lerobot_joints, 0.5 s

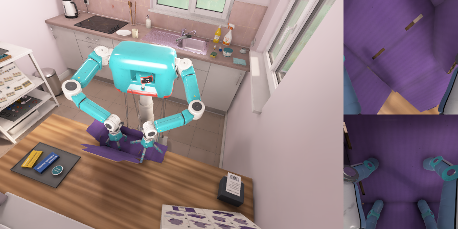R joints 74 31 -89 88 79 -70 40, 442 -98 875, 0 -1 -100, 84 55 0, 86, tips 0 -50 123, 50 0 123, 0 49 123, -51 0 123. L joints 66 33 -74 86 76 -75 58, 466 103 894, 0 -11 -99, -99 11 -1, 126, tips 0 104 100, 104 0 100, 0 -105 100, -102 0 103. Torso joints 533. Base. Camera 1042 236 1840, -69 0 -72, -10 99 10
{"right_j1.pos": 73.6, "right_j2.pos": 30.8, "right_j3.pos": -89.0, "right_j4.pos": 87.6, "right_j5.pos": 78.5, "right_j6.pos": -70.1, "right_j7.pos": 40.3, "right_grip.pos": 68, "right_thumb_x.pos": 0.0, "right_thumb_y.pos": -49.9, "right_thumb_z.pos": 123.5, "right_index_x.pos": 49.8, "right_index_y.pos": 0.0, "right_index_z.pos": 122.8, "right_middle_x.pos": 0.0, "right_middle_y.pos": 49.4, "right_middle_z.pos": 123.0, "right_ring_x.pos": -50.6, "right_ring_y.pos": 0.0, "right_ring_z.pos": 123.3, "left_j1.pos": 65.7, "left_j2.pos": 32.9, "left_j3.pos": -74.5, "left_j4.pos": 85.5, "left_j5.pos": 75.6, "left_j6.pos": -74.9, "left_j7.pos": 57.9, "left_grip.pos": 100, "left_thumb_x.pos": 0.0, "left_thumb_y.pos": 104.0, "left_thumb_z.pos": 100.1, "left_index_x.pos": 104.1, "left_index_y.pos": 0.0, "left_index_z.pos": 100.2, "left_middle_x.pos": 0.0, "left_middle_y.pos": -104.6, "left_middle_z.pos": 99.6, "left_ring_x.pos": -101.7, "left_ring_y.pos": 0.0, "left_ring_z.pos": 102.8, "t1.pos": 532.9, "forward.pos": 0.0, "left.pos": 0.0, "turn_left.pos": 0.0}

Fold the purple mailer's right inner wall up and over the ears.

{"right_j1.pos": 73.2, "right_j2.pos": 30.3, "right_j3.pos": -89.5, "right_j4.pos": 86.4, "right_j5.pos": 78.4, "right_j6.pos": -70.1, "right_j7.pos": 39.8, "right_grip.pos": 77, "right_thumb_x.pos": 0.0, "right_thumb_y.pos": -49.1, "right_thumb_z.pos": 123.4, "right_index_x.pos": 46.8, "right_index_y.pos": 0.0, "right_index_z.pos": 123.8, "right_middle_x.pos": 0.0, "right_middle_y.pos": 60.4, "right_middle_z.pos": 122.1, "right_ring_x.pos": -50.4, "right_ring_y.pos": 0.0, "right_ring_z.pos": 123.6, "left_j1.pos": 62.9, "left_j2.pos": 34.5, "left_j3.pos": -70.8, "left_j4.pos": 89.2, "left_j5.pos": 79.7, "left_j6.pos": -71.8, "left_j7.pos": 56.4, "left_grip.pos": 100, "left_thumb_x.pos": 0.0, "left_thumb_y.pos": 105.6, "left_thumb_z.pos": 97.5, "left_index_x.pos": 105.7, "left_index_y.pos": 0.0, "left_index_z.pos": 98.8, "left_middle_x.pos": 0.0, "left_middle_y.pos": -105.7, "left_middle_z.pos": 98.9, "left_ring_x.pos": -104.3, "left_ring_y.pos": 0.0, "left_ring_z.pos": 99.4, "t1.pos": 532.4, "forward.pos": -0.1, "left.pos": 0.0, "turn_left.pos": 0.0}
